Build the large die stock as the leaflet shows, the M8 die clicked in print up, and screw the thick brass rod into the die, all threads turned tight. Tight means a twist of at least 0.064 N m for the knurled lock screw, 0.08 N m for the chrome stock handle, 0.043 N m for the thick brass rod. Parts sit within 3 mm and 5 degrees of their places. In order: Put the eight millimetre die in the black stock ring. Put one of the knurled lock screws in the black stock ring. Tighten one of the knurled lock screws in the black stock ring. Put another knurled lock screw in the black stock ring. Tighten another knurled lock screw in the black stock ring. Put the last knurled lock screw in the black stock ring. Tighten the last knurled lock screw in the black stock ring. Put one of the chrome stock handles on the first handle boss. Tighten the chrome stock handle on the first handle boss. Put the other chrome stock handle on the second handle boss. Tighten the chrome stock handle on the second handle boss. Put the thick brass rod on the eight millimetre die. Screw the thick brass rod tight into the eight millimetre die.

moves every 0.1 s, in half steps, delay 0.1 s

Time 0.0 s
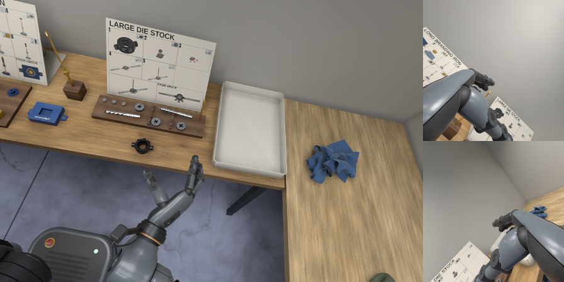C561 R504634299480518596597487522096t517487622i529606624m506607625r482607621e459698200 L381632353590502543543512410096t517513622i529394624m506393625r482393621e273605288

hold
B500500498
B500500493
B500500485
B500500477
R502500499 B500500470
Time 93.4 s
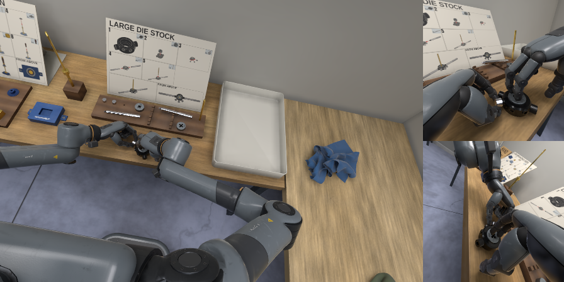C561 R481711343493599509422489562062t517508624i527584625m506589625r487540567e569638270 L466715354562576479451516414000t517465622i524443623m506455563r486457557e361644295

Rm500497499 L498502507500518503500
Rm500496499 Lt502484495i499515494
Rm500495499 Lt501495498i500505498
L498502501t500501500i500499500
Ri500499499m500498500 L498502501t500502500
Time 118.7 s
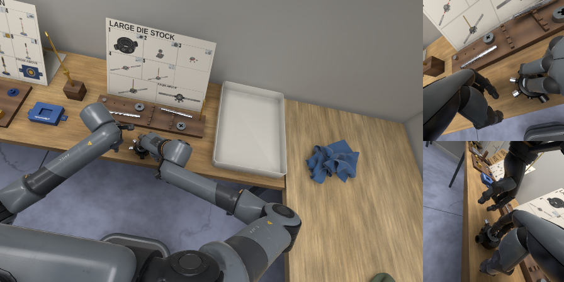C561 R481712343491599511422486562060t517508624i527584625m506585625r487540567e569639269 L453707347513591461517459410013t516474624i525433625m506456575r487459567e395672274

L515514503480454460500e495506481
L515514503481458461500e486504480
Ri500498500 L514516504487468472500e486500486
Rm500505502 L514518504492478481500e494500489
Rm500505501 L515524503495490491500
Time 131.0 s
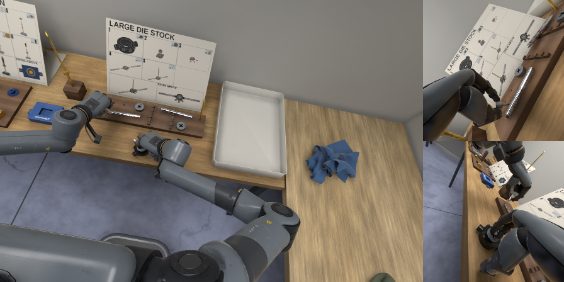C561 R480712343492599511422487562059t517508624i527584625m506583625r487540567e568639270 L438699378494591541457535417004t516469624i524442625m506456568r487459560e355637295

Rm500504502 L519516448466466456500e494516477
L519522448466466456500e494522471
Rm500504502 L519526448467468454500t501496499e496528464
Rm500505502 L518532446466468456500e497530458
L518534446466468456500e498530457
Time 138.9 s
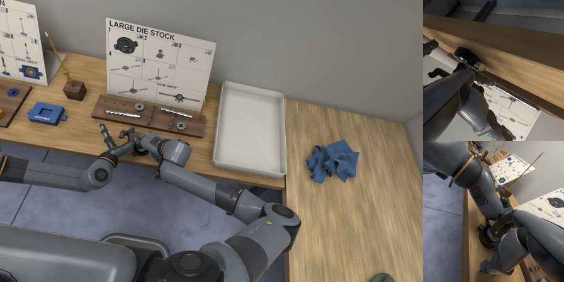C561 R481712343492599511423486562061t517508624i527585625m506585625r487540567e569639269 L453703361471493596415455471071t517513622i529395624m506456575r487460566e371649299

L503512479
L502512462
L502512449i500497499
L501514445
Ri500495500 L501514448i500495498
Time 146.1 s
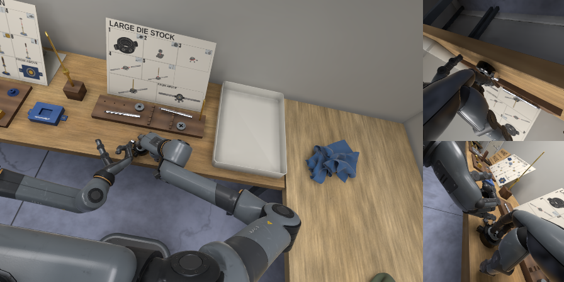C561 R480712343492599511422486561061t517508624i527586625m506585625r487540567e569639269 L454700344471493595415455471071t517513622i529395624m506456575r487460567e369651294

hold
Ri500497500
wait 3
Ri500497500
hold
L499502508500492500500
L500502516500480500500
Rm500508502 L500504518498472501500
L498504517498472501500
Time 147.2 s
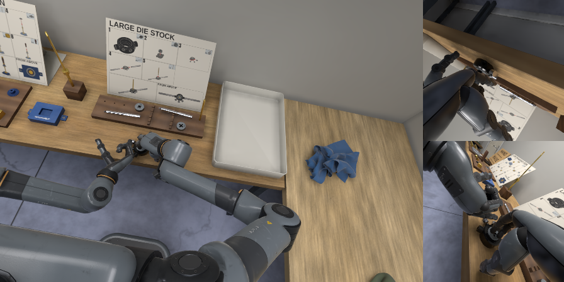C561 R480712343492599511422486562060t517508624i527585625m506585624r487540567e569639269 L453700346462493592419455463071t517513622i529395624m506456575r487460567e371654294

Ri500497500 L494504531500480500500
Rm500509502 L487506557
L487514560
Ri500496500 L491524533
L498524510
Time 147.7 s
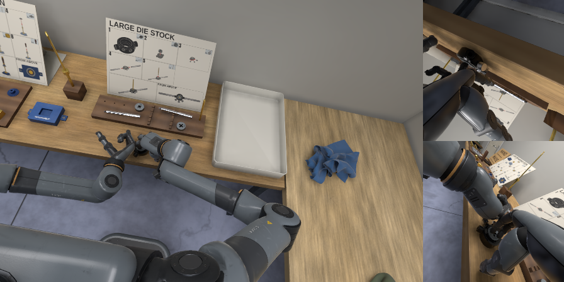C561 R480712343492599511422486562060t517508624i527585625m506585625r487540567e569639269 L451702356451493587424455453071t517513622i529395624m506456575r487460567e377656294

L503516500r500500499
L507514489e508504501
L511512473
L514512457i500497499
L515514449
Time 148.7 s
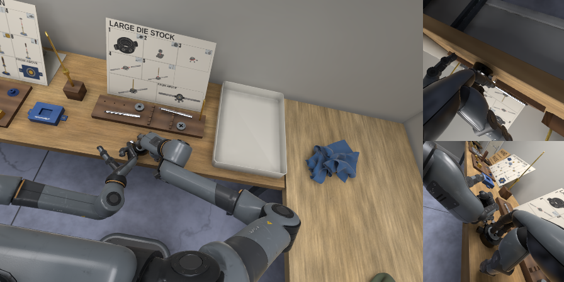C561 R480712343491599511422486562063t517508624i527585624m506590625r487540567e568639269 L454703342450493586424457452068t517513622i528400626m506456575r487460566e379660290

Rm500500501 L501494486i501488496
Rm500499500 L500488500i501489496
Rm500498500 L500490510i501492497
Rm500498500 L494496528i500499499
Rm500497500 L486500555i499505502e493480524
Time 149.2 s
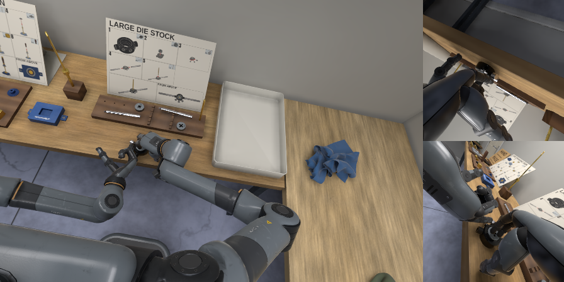C561 R480712343491599511422486561062t517508624i527584624m506589625r487540567e568639269 L454701340451494587424455453074t517513622i530388621m506456575r487460566e378660289

L484510560
Rm500496500 L491526536i499504502
Ri500499501m500495500 L499526511
L500518500
Rm500494500 L501516486
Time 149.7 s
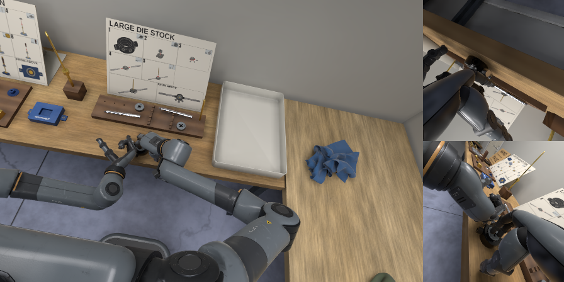C561 R480712343492599511422486562061t517508624i527584624m506588625r487540567e568639270 L453703349451494587423456453069t517513622i529398625m506456575r487460566e378658293

Rm500494500 L506516466i500496498
L511516450i500495498
Ri500500501 L510514446
Rm500495500 L508506460i501491497
Ri500501500m500495499 L503492479i501490496
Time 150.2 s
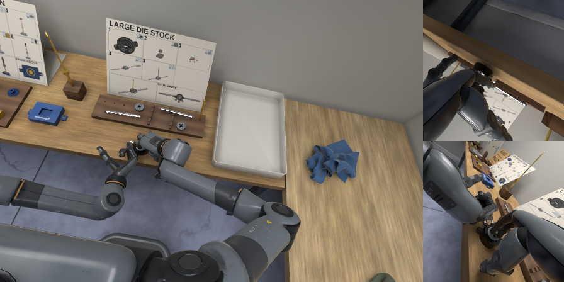C561 R480712343491599511422486561060t517508624i527584625m506586625r487540567e568639270 L455703341450493586424457452068t517513622i528401626m506456575r487460566e379660290

Rm500495499 L500486497i501489496
L499488508
L494494528i500499500e496488517
Rm500497500 L486500555i500503501
L486512558
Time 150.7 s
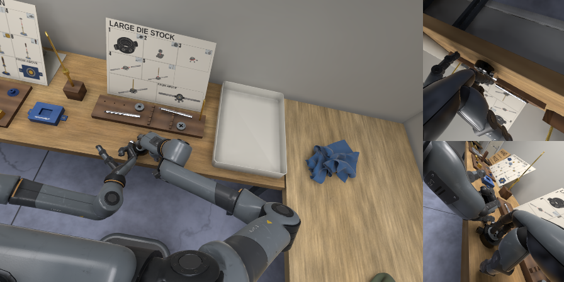C561 R480712343491599511422486561059t517508624i527584624m506584624r487540567e568639270 L454701343451494587424455453073t517513622i529391622m506456575r487460566e378659291

Ri500501501m500498501 L491526536i500502501
L497526513
L500518500
Ri500501500m500498500 L500516487
L506516466i500495498
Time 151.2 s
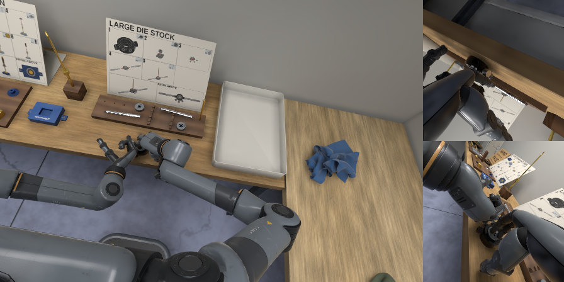C561 R480712343491599511422486561060t517508624i527585625m506584625r487540567e568639270 L453703349450494587423456453069t517513622i529398625m506456575r487460566e378658292

L509516451i500495498
Ri500502500m500499500 L508514447i500494498
L507506458i501491497
Rm500499500 L505492478i501490496
L502486496i501490496e495494507
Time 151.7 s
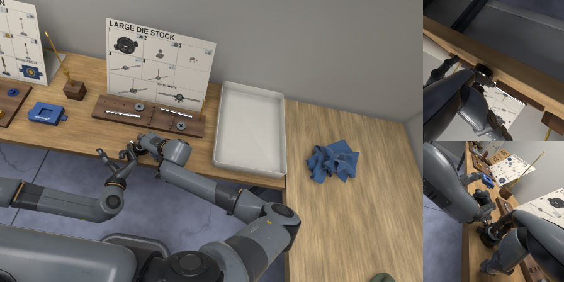C561 R480712343491599511422486561060t517508624i527585624m506584624r487540567e568639270 L455703339450494586424456453069t517513622i529398625m506456575r487460566e379661289

Rm500499501 L499490508
L498496510i500499500
Rm500500501 Li500501500
Ri500502501
hold
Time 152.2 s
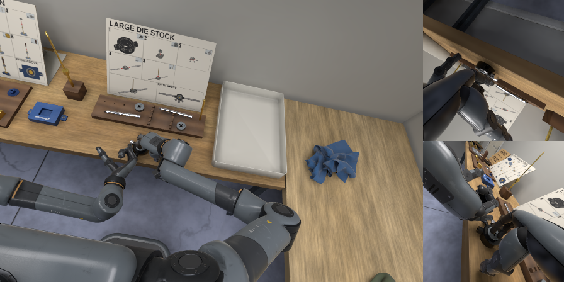C561 R480712343491599511422486561060t517508624i527585624m506584624r487540567e569639270 L454701340451494587424454454071t517513622i529394623m506456575r487460566e378660290

L501502504
Rm500500501
hold
Ri500502500
hold
hold
Rm500501501
hold
hold
Ri500502500
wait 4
Rm500502501
hold
L491496502501502502500t500488502i499511502
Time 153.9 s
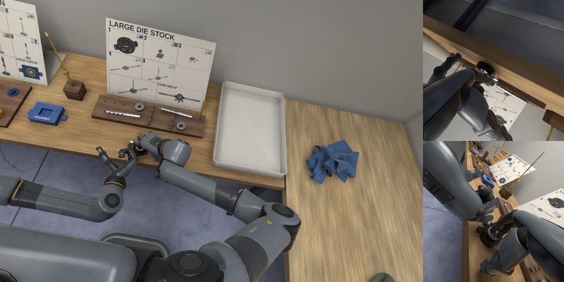C561 R480712343492599511422486561060t517508624i527585625m506585625r487540567e569639270 L455701340451494587424454454071t517513622i529395623m506456575r487460566e378660290

Ri500502500 L479484497501506504500t500482502i498517502
L476484496503516516500t500483501i498516501
L486496499507530531500t500487500i499512500
L495502504512540539500t500488500i499511500
L498504507512544542500t500486500i499512500e468450534
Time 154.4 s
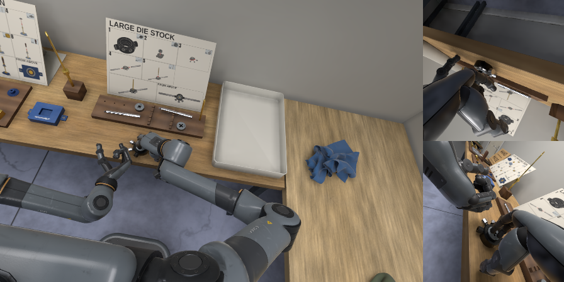C561 R480712343492599511422486561060t517508624i527585625m506585624r487540567e569639270 L451698339464485592425446462043t517494623i527413625m506456575r487460566e371655292

L496504508510544544500t500486500i499512500
L496502508511546545500i499512500
Ri500501500 L496502508511546545500t500493500i499505500
L498502510510544544500t500501500i499506500
L499502511510544544500t500498500e480436529
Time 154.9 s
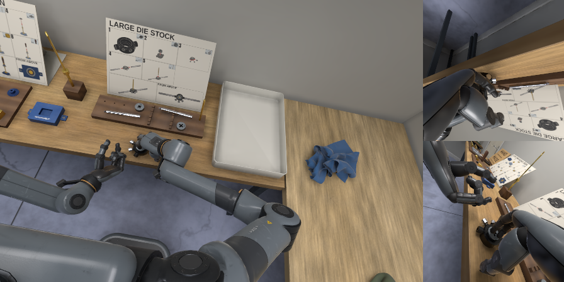C561 R480712343492599511422486561060t517508624i527585625m506585624r487540567e569639270 L453697339516469594442420483018t517477624i526430625m506456575r487460566e363640300

Rm500502501 L499502511510546544500t500500499e486432530
L499504511510546544500t500494499i499506498m500500499r500500499
L499504511511546545500t500501500i500501500m500500501r500500501
L500504513512544542500t500497500i500503499m500500499r500500499
L501506514510544544500t501495499i500505499m500500497r500500498
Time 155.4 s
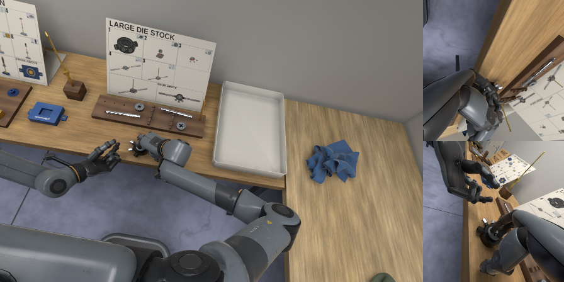C561 R480712343492599511422486561060t517508624i527585624m506585624r487540567e568639270 L454698340565477572475404491012t517474623i525436624m506456574r487460566e358623307

L501508514511546545500t500499500i500498500m500500501r500500501e509442524
Rm500503502 L504508515510546544500m500500501r500500501e517442527
L504510515510544544500m500500502
L506512513511546545500
L507514512511546545500
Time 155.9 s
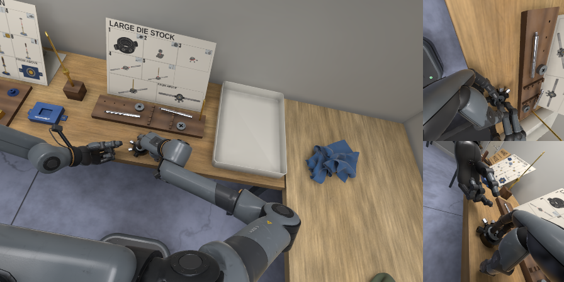C561 R480712343492599511422486561060t517508624i527585624m506585624r487540567e569639270 L456701341593505535511402483012t517474623i525434624m506456575r487460566e361607313

Ri500501501 L509516514510544544500
L510516512510544544500
L510516512511546545500
L510516512511546545500
Ri500501500 L510516512510544544500
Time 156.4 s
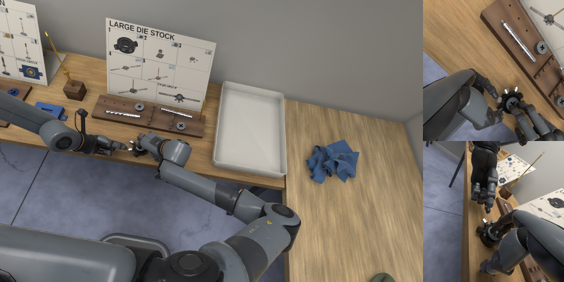C561 R480712343492599511422486561060t517508624i527585625m506585625r487540567e569639269 L457707342590543496538417460013t517474623i525433625m506456575r487460566e378593323

L510516512508536538500
L510520512506524526500
L513524510504514515500
Rm500503501 L515526509
L511522507500500503500
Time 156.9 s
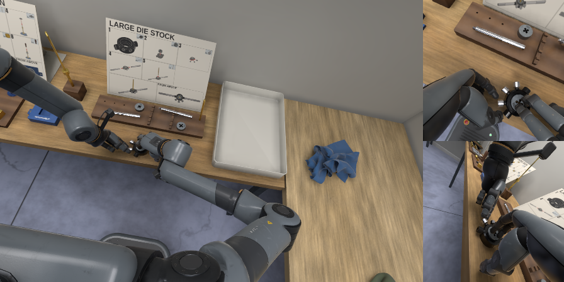C561 R480712343492599511422486561060t517508624i527585625m506585625r487540567e569639269 L459713344569568477546433441013t517474623i525433625m506456575r487460566e401585328

L507512505
hold
Li500498501
hold
Li500497501
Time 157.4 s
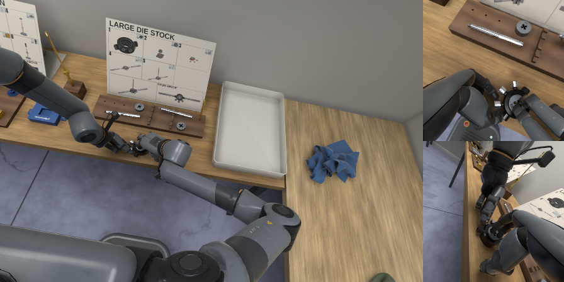C561 R480712343492599511422486561060t517508624i527585625m506585625r487540567e569639269 L461715344569569477547434441012t517474623i525435625m506456575r487460566e404587328

hold
L500504503i500499500
L498506504t500493499i499507499m500500499r500500499
Lt501485496i499514495m500500497r500500497
Ri500500499 Lt502475492i498522491
Rm500504501 L500504503t503474490i498524488m500500497r500500497
Lm500500497r500500497
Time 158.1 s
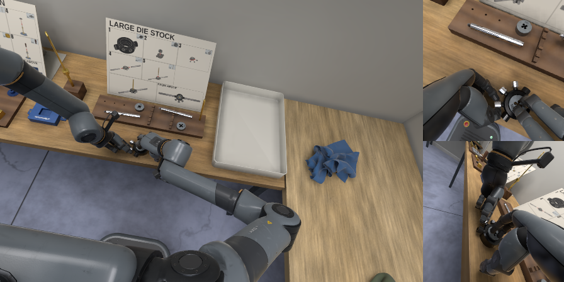C561 R480712343491599511422486561060t517508624i527585624m506585624r487540567e569639269 L461716344569569477546434441002t516467622i525442623m506456572r487460564e404588328

Lm500500497
Ri500499501 Lt504475490m500500497r500500497e480508501
Lt505475490m500500497r500500497
L497504503i498523489m500500497e469518500
Rm500504502 L498504501498500501500m500500497r500499498e451524497
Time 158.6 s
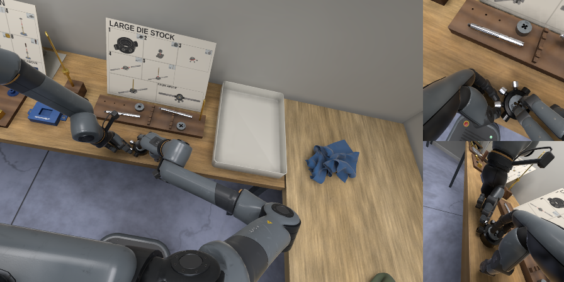C561 R480712343492599511422487561061t517508624i527585624m506585624r487540567e568639269 L461716344569569477546434441001t516466622i525442623m506456568r487460559e401589328

L497504503e447530495
Lm500500497r500499498e441534491
Ri500498501 L496506501e446540490
L494506499509500505500e475520495
L492506499523500512500m500499500r500499499
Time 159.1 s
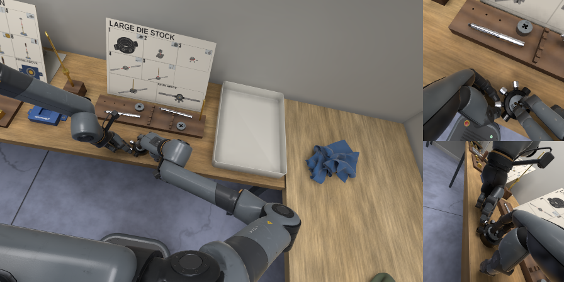C561 R480712343492599511422486561061t517508624i527585625m506585625r487540567e569639269 L461715344568569477547434441001t516467622i525442623m506456563r487459557e387597326

L490506498537500516500
Ri500498500 L492506499547500519500
L492506499553500521500
Rm500501502 L493506498559500521500e541548505
Ri500496500 L497506497559500521500
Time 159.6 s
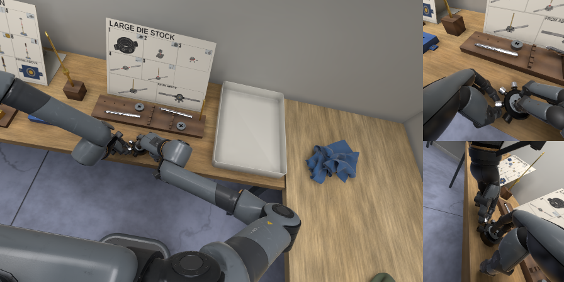C561 R480712343491599511422486561063t517508624i527587625m506588625r487540567e568639270 L460716344557582508553471421002t517467622i525442623m506455564r486458556e390601327

Rm500499501 L500506497555498520500e571546504
Ri500495499 L500506497545498517500e592528502
L500504500537500514500e596518496
Rm500498501 L500500500524500507500
hold
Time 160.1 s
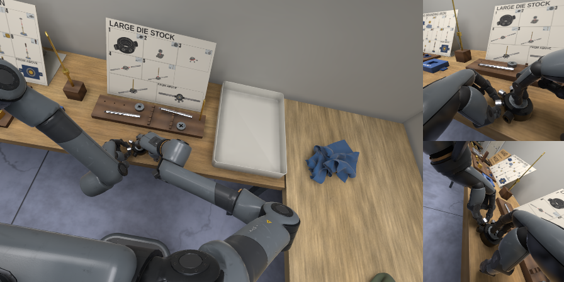C561 R480712343491599511422486561061t517508624i527585624m506587624r487540567e568639270 L460716344545579542554513417001t516466622i525441624m506455564r486458556e410610328

hold
Ri500496501 L498500504501500502500t503480492i498521489
Rm500498502 Lt501491497i499509496
Ri500497501 Lt500501500i500499500
Rm500497501 Lt500501500i500499500
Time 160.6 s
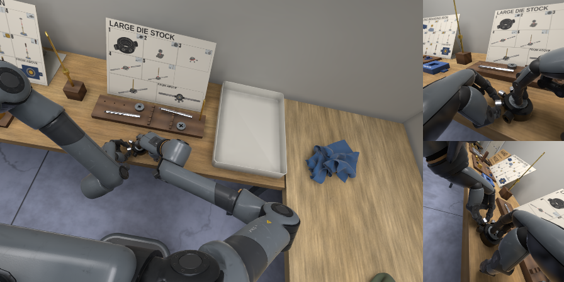C561 R480712343491599511422486561061t517508624i527585625m506587625r487540567e568639270 L460716344545578544554515417002t516466622i525441624m506455564r486458556e412611327

Lt500501500i500498500
Rm500496501 Lt500501500i500498500
Lt500502500i500496500
Lt500502499i500497500
Rm500496500
Ri500498500 L492486499t501502500m500500501r500500501
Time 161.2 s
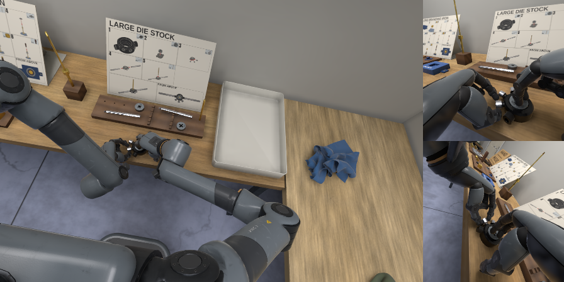C561 R480712343491599511422486561060t517508624i527584625m506586625r487540567e568639270 L460716344545578544554516417008t516470622i525437624m506455564r486458556e412611327

Rm500496500 L481464495t500504501i500496500m500501505r500501505
L466444500t501510502i501490501m500502507
Rm500495500 L454430507t500514501i501486501m500501508r500501505
L446420513m500500506r500501505
Ri500499500 L442416514t500507500r500501505e454404491
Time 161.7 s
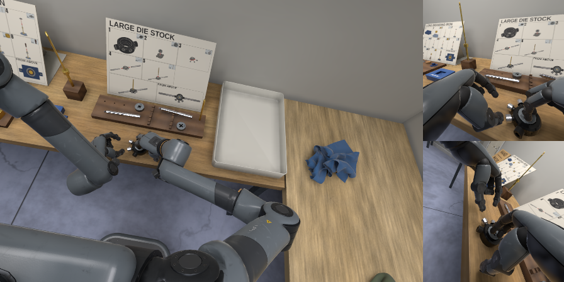C561 R480712343491599511422486561060t517508624i527584625m506586625r487540567e568639270 L452704344545578544554516417021t517479623i526427625m506457570r487459561e406599329

L439416514m500500502r500501504
Rm500495500 L440416516i500499500
L442418514m500500501
Rm500494500 L445420515
L458438512
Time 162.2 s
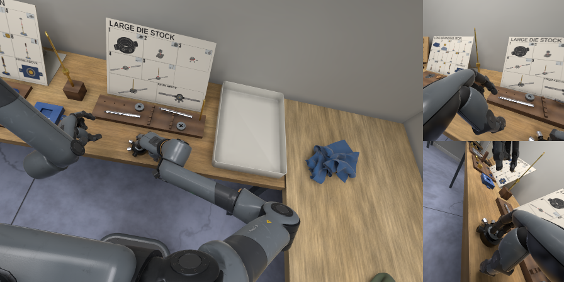C561 R480712343491599511422486561060t517508624i527584625m506586625r487540567e568639270 L435680347544578544554516417031t516486623i526421625m506457574r487460566e390572322

L472460507
L487482506
Ri500500501 L497496505
Ri500500501m500493499
Ri500501500
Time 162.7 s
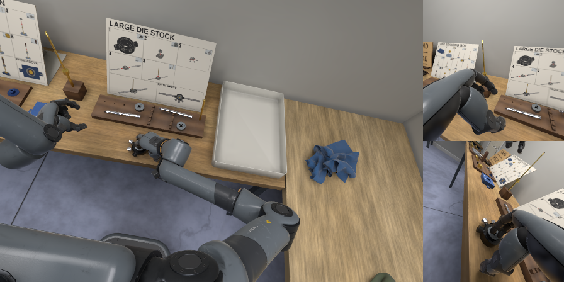C561 R480712343491599511422486561060t517508624i527584625m506586625r487540567e568639270 L428670348544578544554516417031t516487623i526421625m506456575r487460566e382561314

L501502504
Ri500499500
Rm500497501
Rm500498501
Rm500499501
L503504500497498500500
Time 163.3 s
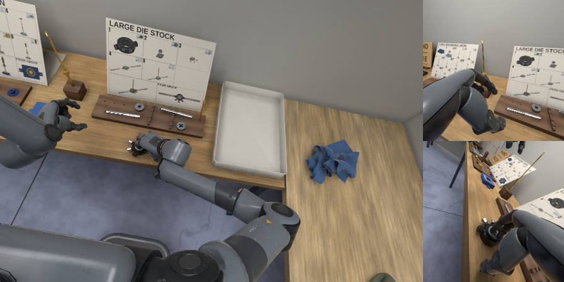C561 R480712343491599511422486561059t517508624i527585625m506582624r487540567e568639270 L428670349544578544554516418031t516487623i526421625m506456575r487460566e382561314

Rm500500501 L505510496492496496500
Rm500501501 L508516491486496493500
L513522484481494490500
Rm500502501 L521528478476492486500e487512503
Rm500502502 L528530471470490483500e481518502
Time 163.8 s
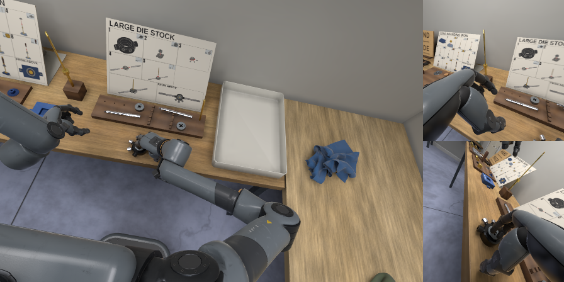C561 R480712343491599511422486561059t517508624i527586625m506583624r487540567e568639270 L431674345547580537559503419031t516487623i526421625m506456575r487460566e381562314

Rm500502502 L535532464465488477500e477518501
Rm500503502 L542530457460486471500e473520499
Ri500498500 L551526452455484464500e469524497
Rm500504502 L557520450450482458500e468526495
L559516452449478454500e464530494
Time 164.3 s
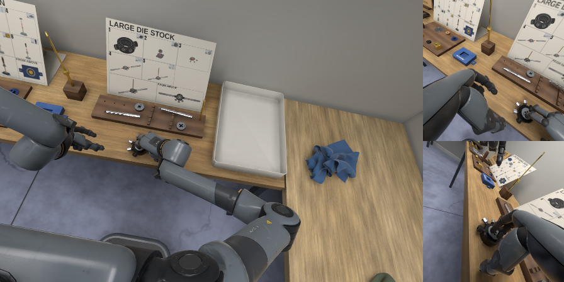C561 R480712343492599511422486561060t517508624i527586625m506583624r487540567e568639270 L443681331565575516564459435031t516487623i526421625m506456575r487460566e375568315

Ri500497500m500505502 L557512459448472450500
L552508465447466445500
L546502477444462442500
Rm500506502 L539498488445456439500
L531490503446450438500
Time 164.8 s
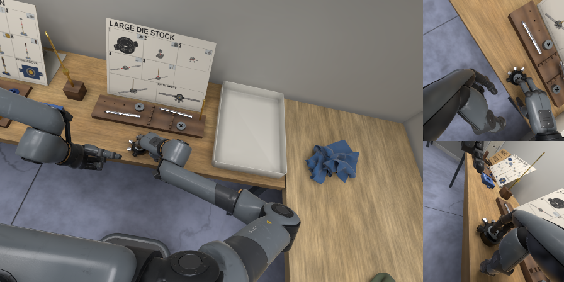C561 R480712343492599511422487561060t517508624i527586625m506583624r487540567e568639270 L459681321591540512542410488031t516487623i526421625m506456575r487460566e366578313

Rm500507502 L522484521447446435500
Ri500496500 L510476541450442433500
Rm500508502 L495472556453438430500
L484468565452434426500e456550466
L490464557450434427500e460560468
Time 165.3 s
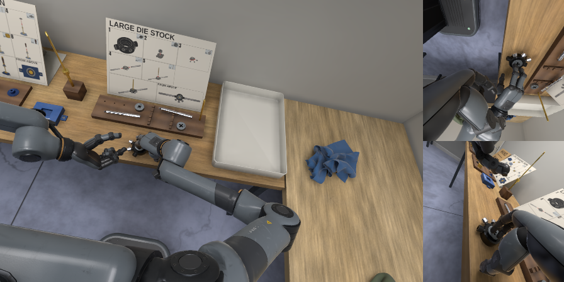C561 R480712343492599511422486561060t517508624i527586625m506583624r487540567e568639270 L462673331584498554472412539031t516486623i526421625m506456575r487460566e355589307

Ri500495501m500509503 L511466532448444431500e478566482
L537466511446456438500e492572491
L550464501444464442500e497578490
Rm500510502 L544462503444466445500e497578484
Ri499495500 L530466509443466446500e497578477
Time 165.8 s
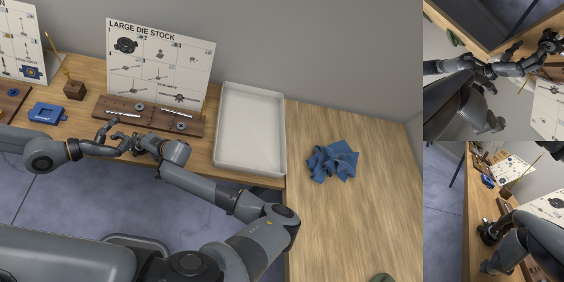C561 R480712343491599511422486561060t517508624i527586625m506584625r487540567e569639269 L468662338546498589415471544031t516486623i526421625m506456575r487460566e350607302

Rm500510502 L516470516443464446500e496578470
Ri499494500 L502476522444464448500e494574461
Ri499494500m500511502 L490482526444462451500e497572456
Ri499494499 L477490529446462454500e496566449
Rm500512502 L466498531447462455500e495560444
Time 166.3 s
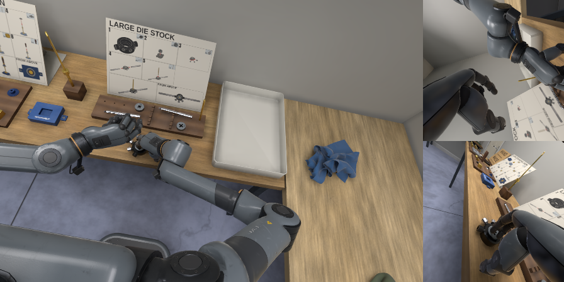C561 R480712343492599511422486561060t517508624i527586625m506584625r487540567e569639269 L468656343520534592406532509031t516486623i526421625m506456575r487460566e349627293

Ri499494499 L457504530450462458500e496556441
L452512527453462461500e496552439
L447518523457464463500e498544437
Rm500512502 L444522520459464466500e499538439
Ri500497500 L443526516462466469500e500532440
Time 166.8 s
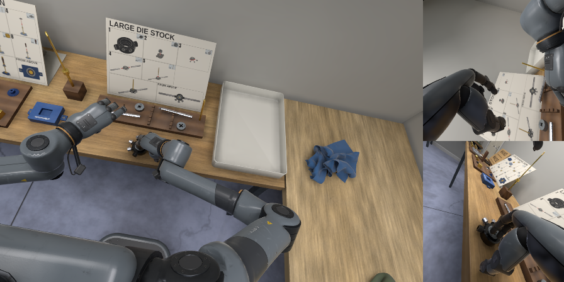C561 R480712343492599511422486561059t517508624i527583624m506584625r487540567e569639269 L455659350510568573429556458031t516487623i526421625m506456575r487460566e347641277

Rm500513501 L443526513466468474500e503528443
L447526508470472476500e501522445
L451526504472474479500e501518450
Ri500498501 L454524501475476482500e503514456
Rm500499500 L459522500480480485500e502510462
